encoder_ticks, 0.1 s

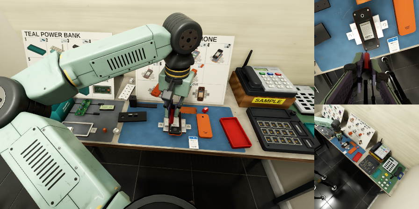R joints -62 105 66 124 64 101 131, 579 -24 948, 0 0 -100, -32 -95 0, 12. Torso joints 588. Base. Head 4 45. Camera 237 5 1320, 70 5 -71, 6 -100 0
1345,3237,2797,3459,2777,3196,3538,12,588,0,0,2048,2090,2562

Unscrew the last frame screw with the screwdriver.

1347,3230,2798,3462,2782,3198,3565,0,588,0,0,2048,2089,2562
